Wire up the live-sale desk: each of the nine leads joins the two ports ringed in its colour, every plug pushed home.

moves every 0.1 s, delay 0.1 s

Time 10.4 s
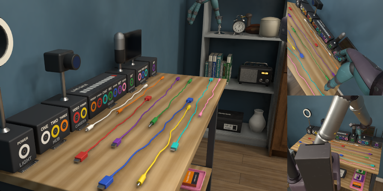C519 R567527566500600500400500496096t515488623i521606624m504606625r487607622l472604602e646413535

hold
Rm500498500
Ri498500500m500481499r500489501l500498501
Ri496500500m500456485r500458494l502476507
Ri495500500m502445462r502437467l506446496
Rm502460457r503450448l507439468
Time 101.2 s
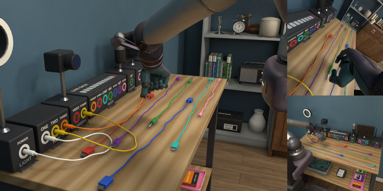C519 R509576475487599505536500593011t517528607i518566608m506543574r490540566l479539559e551487379

B500440500
B500444500
B500453500
B500463500
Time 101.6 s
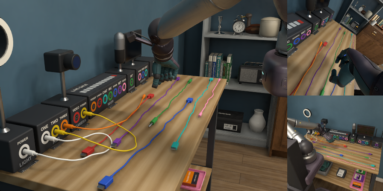C519 R518576499487599505536500593011t517528607i518566608m506543574r490540566l479539559e561487403

B500476500
B500490500
hold
hold
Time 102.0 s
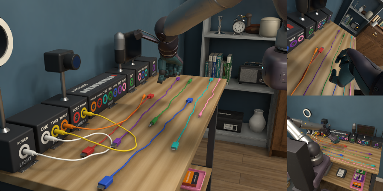C519 R522576511487599505536501593011t517528607i518566608m506543574r490540566l479539559e565487414

R497502505500509500500 B500499500
R493505513500518501500
R486510522500530501500
R481513525501539501500
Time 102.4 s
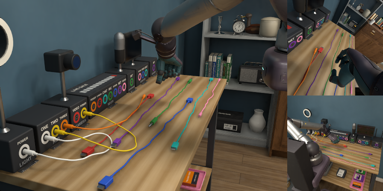C519 R521577511487599506543500590011t517528607i518566608m506543574r490540566l479539559e562490415

R478515527501545501500
R478515529502547501500
R478515530502548501500
R478516530502548501500e461531573
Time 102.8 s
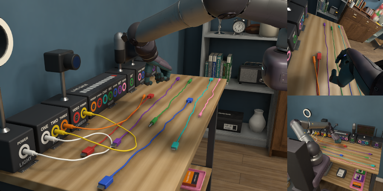C519 R513582520490599513580500560011t517528607i518566608m506543574r490540566l479539559e548502428

R478518529501547501500e467529579
R480520526501545501500e473528582
R485520520501539500500
R491519512500531500500
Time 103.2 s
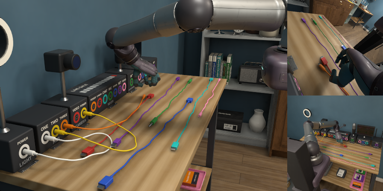C519 R506588530499598519600500509011t517528607i518566608m506543574r490540566l479539559e536513453

R496513506500520501500
R500506502500510501500
hold
hold
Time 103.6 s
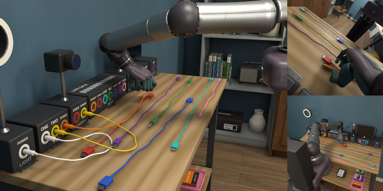C519 R504593533504598519598500481011t517528607i518566608m506543574r490540566l479539559e534517467

hold
R502502509500497504500
R504506517501495508500
R506509522501495509500
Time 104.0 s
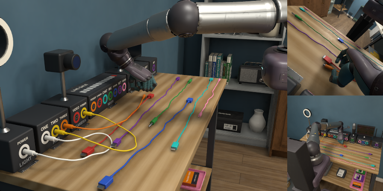C519 R504593533503598519598501481011t517528607i518566608m506543574r490540566l479539559e534517467

R506511521501496508500
R504512515
R503512509500498503500
R505508505
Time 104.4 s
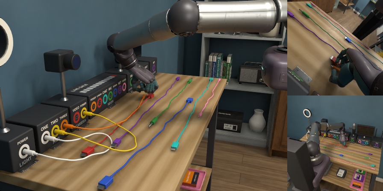C519 R505597540493598520598510486011t517528607i518566608m506543574r490540566l479539559e534516467

R508504503
R512501504
R513501504i499502501e500503496
R514501505
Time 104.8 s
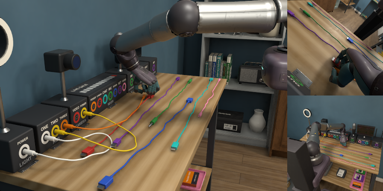C519 R507598542492598520599511487010t517528607i518564607m506543574r490540566l479539559e534516467

R513500504i499503502
R509495503
R504490500i499504503
R497489494500500498500
